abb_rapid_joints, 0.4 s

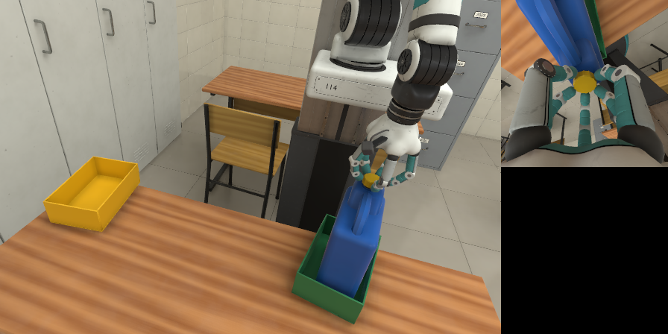R joints -17 12 145 1 29 -167, 330 84 276, -9 -2 -100, -99 -5 9, 38, tips 0 -32 145, 31 -3 147, 14 22 148, -12 19 147, -23 -6 143. Torso joints 835. Camera 939 -54 649, -81 -18 -56, -28 96 9
MoveAbsJ [-16.8,11.7,145.0,0.6,28.7,-166.6], vmax, fine, tool0;
g_MoveTo 37.5;
Set_thumb [0.0,-31.8,144.8];
Set_index [30.9,-2.6,147.2];
Set_middle [13.8,21.8,147.8];
Set_ring [-12.2,19.1,147.4];
Set_little [-23.5,-5.5,143.3];
Set_torso [834.7];

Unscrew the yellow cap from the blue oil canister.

MoveAbsJ [-16.5,12.0,144.6,1.0,29.0,-165.9], vmax, fine, tool0;
g_MoveTo 36.2;
Set_thumb [0.0,-30.3,144.8];
Set_index [31.0,-3.7,146.7];
Set_middle [14.6,20.6,146.3];
Set_ring [-11.7,17.9,146.0];
Set_little [-24.4,-6.5,142.2];
